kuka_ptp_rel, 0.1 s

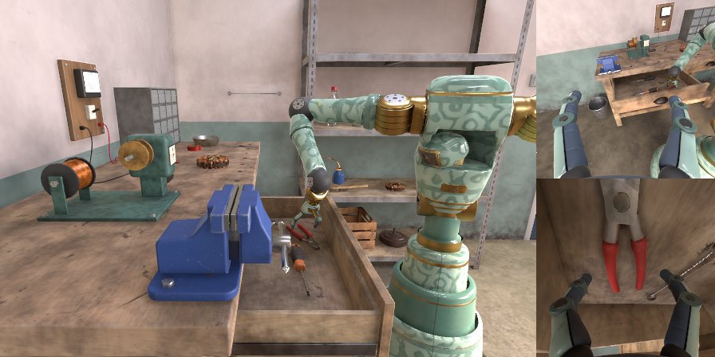R joints 72 103 -122 129 -133 67 -86, 112 -393 757, -21 -28 -94, 64 -76 8, 69, tips 0 -40 97, 0 39 97. L joints 47 33 11 125 -71 88 -111, 331 123 1152, 21 -96 -21, -97 -18 -17, 83, tips 0 50 96, 0 -49 97. Torso joints 338. Camera 992 -191 1162, -90 -33 -27, -34 94 0

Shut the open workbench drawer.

R: PTP_REL {A1 0.58, A2 2.86, A3 4.04, A4 1.57, A5 5.36, A6 2.90, A7 -3.14}
R: GRIP(68.9)
